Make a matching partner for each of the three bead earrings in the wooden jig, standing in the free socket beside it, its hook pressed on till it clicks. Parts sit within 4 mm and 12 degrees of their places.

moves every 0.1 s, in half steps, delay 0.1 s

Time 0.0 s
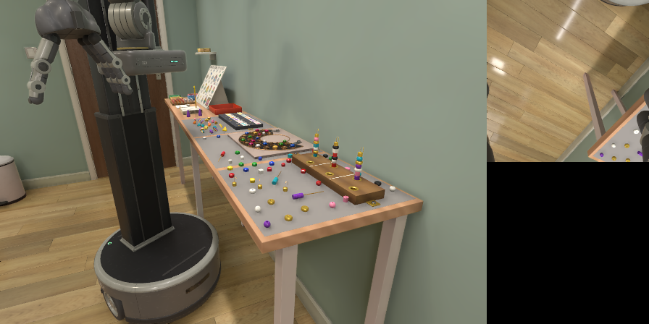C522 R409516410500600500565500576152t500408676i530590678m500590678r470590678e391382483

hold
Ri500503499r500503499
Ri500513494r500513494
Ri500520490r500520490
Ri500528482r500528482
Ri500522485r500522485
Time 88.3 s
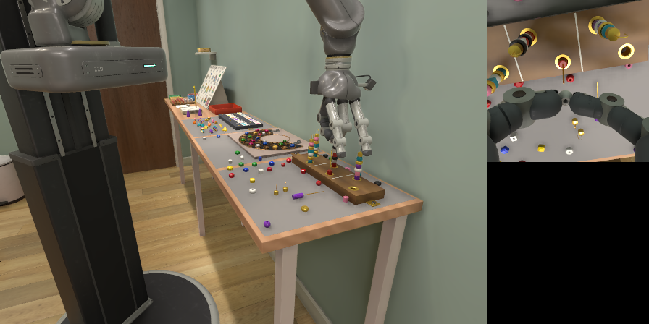C522 R557554423500600496515496401006t500482658i530611668m500512660r470611667e490412425

hold
hold
R499500499
hold
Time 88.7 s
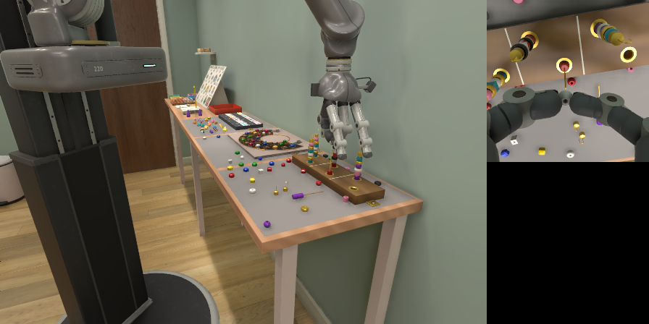C522 R558555423501600496515496401006t500482658i530611668m500512660r470611667e490413426

R499508499
R500516500499500499500
R500518500
R500516500499500499500
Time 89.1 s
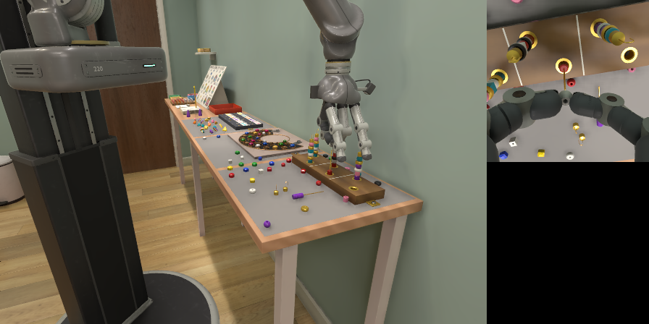C522 R558557423501600495515495401006t500482658i530611668m500512660r470611667e491414426

R499520499
R499526499
R500534500
R500538500
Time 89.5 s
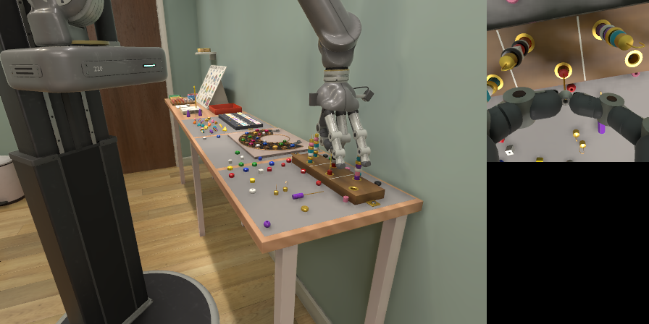C522 R557562423502600495515494401006t500482658i530611668m500512660r470611667e493417427

R500542500
R500540500
R500530500
R500518500
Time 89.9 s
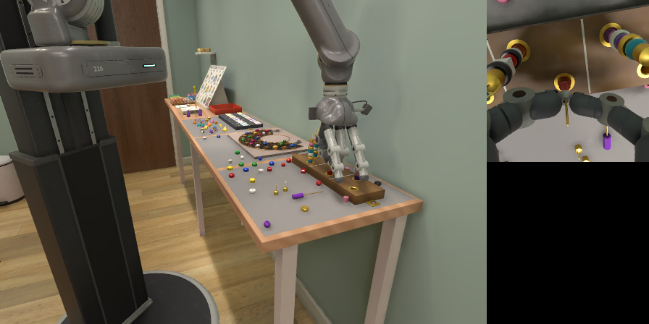C522 R558571423501600495515494401006t500482658i530611668m500512660r470611667e496423427

R499510499
hold
hold
hold
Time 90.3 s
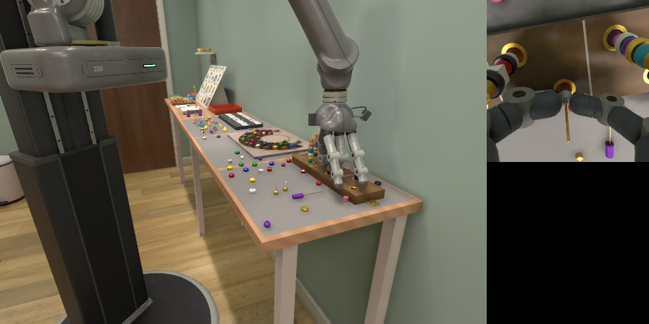C522 R558573423502600495515494401006t500482658i530611668m500512660r470611667e497425427

Rt500501499m500498499
Rt500500499m500499500
Rt500498500m500502500
Rt500497500m500503500
Rt500496500m500505500
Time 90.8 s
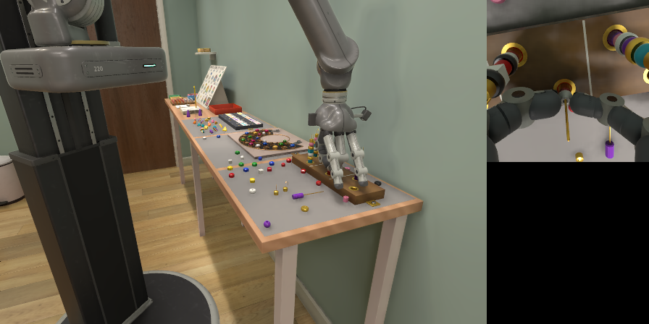C522 R558573423502600495515494401008t500481658i530611668m500512660r470611667e497425427

Rt500492500i500504497m500510500r500504497
Ri500509494m500511500r500508494
Ri500511492r500510492
Ri500509493r500509493
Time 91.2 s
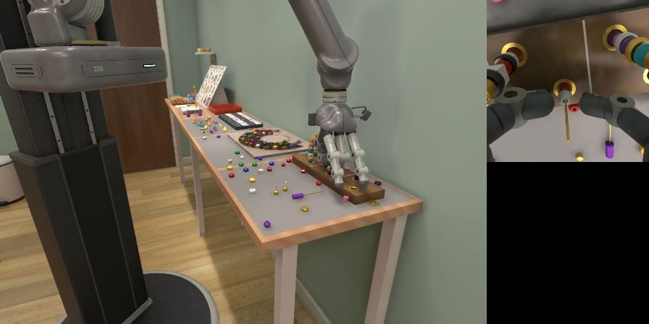C522 R558573423502600495515494401024t500475658i530616664m500522660r470616664e497425427

Ri500505495r500507495
Ri500503497
Ri500503497
Ri500503497
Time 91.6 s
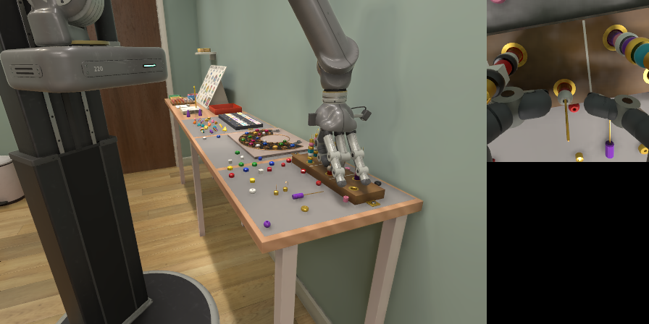C522 R558573423502600495515494401029t500473658i530620661m500525660r470624658e497425427

R500498500r500502498
R497494497500498500500i500503497
R493486493500492500500i500503497
R488478489500476500500i500503497
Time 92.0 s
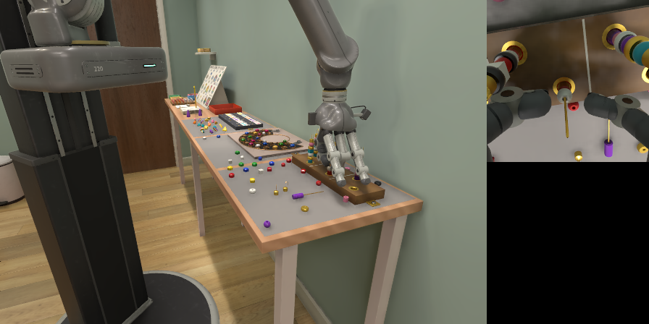C522 R557573423502600495516494401029t500473658i530619662m500525660r470623659e497425427

R487470488499452501500r500503497
R484468485496438502500i500503497
R485468484496436502500i500507494
R484466485496436502500e483466460
